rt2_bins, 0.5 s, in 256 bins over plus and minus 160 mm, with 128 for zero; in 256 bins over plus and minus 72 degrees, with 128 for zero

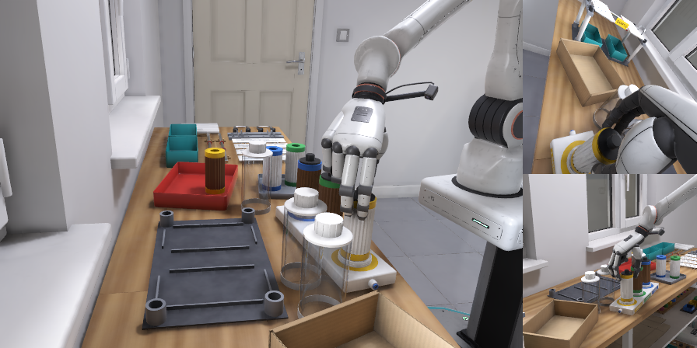R 533 115 161, 0 0 -100, 72 69 0, 59, tips 21 26 177, 34 107 178, 8 106 178, -14 60 81, -31 59 73. Base. Camera 1004 759 484, -35 -87 -33, -93 37 3

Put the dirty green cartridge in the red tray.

0 127 125 171 129 128 128 118 128 126 128 127 130 128 129 130 128 129 126 135 128 127 133 128 128 128
